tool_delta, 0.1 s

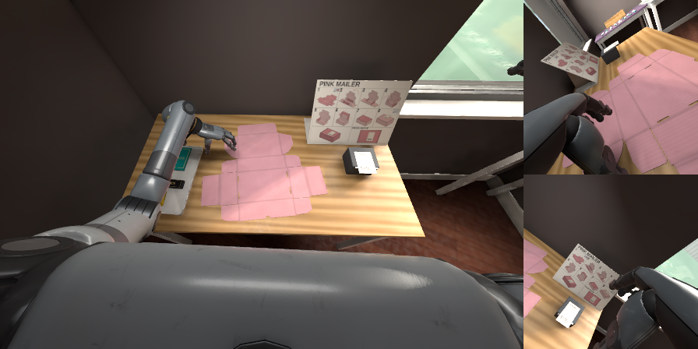R 473 183 261, 0 100 0, 4 0 100, 96, tips 17 -13 122, 29 106 123, 6 107 125, -18 107 121. L -180 619 466, 6 100 -4, -97 5 -22, 96, tips 17 13 122, 29 -106 123, 6 -107 125, -18 -107 121. Base. Head 3 61. Camera 1541, 0 88 48, 100 0 0

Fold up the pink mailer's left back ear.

R500500500 L504505500502501503500t500500500m500500500r500500500 B500500500
